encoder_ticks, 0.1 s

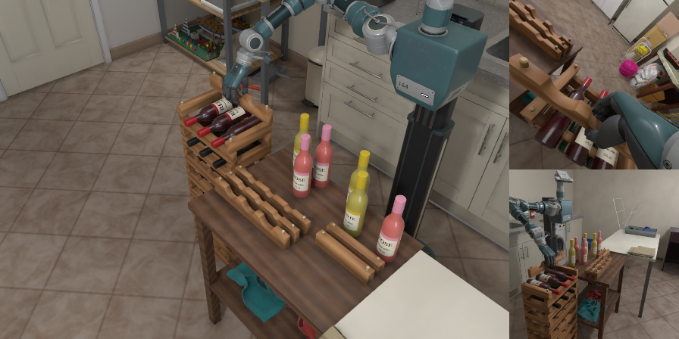R joints 62 109 -90 99 105 -36 -20, 328 -556 154, -16 -1 -99, 99 4 -16, 17, tips 17 33 125, 23 66 125, 4 65 125, -13 69 121, -28 71 109. Torso joints 730. Base. Camera 1253 636 1146, -48 -57 -67, -76 65 -1
2755,3284,1023,3173,3244,1643,1820,17,17,33,125,23,66,125,4,65,125,-13,69,121,-28,71,109,730,0,0,2048

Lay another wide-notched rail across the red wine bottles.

2782,3305,981,3122,3336,1633,1689,2,18,55,117,22,55,123,4,56,121,-13,69,121,-28,71,109,730,0,0,2048
